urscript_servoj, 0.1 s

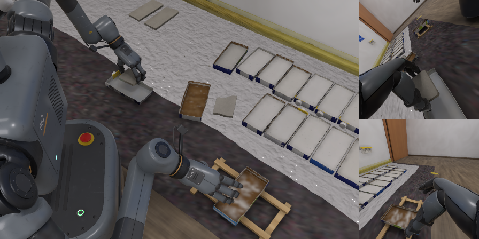R joints 27 36 -69 116 -17 -90 137, 522 -43 226, 50 33 -80, 66 -75 10, 96, tips 17 -13 122, 29 106 123, 6 107 125, -18 107 121. L joints -27 102 -49 94 30 36 25, 274 547 96, 5 1 -100, -76 65 -3, 77, tips 16 3 124, 28 -90 124, 6 -90 125, -13 -42 57. Torso joints 6. Camera 353 -541 1095, 7 64 -77, 99 -11 0
servoj([0.4795, 0.6291, -1.1981, 2.0289, -0.2940, -1.5719, 2.3910]) # right
rq_move(0) # right
set_thumb([0.017, -0.013, 0.122]) # right
set_index([0.029, 0.106, 0.123]) # right
set_middle([0.006, 0.107, 0.125]) # right
set_ring([-0.018, 0.107, 0.121]) # right
servoj([-0.4644, 1.7877, -0.8511, 1.6323, 0.5193, 0.6344, 0.4329]) # left
rq_move(50) # left
set_thumb([0.016, 0.003, 0.124]) # left
set_index([0.028, -0.090, 0.124]) # left
set_middle([0.006, -0.090, 0.125]) # left
set_ring([-0.013, -0.042, 0.057]) # left
set_torso([0.006])

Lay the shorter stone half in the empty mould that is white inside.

set_index([0.029, 0.106, 0.124]) # right
servoj([-0.4145, 1.7000, -0.9082, 1.5046, 0.3904, 0.6934, 0.5153]) # left
rq_move(89) # left
set_thumb([0.017, -0.014, 0.125]) # left
set_index([0.027, -0.082, 0.125]) # left
set_middle([0.006, -0.082, 0.123]) # left
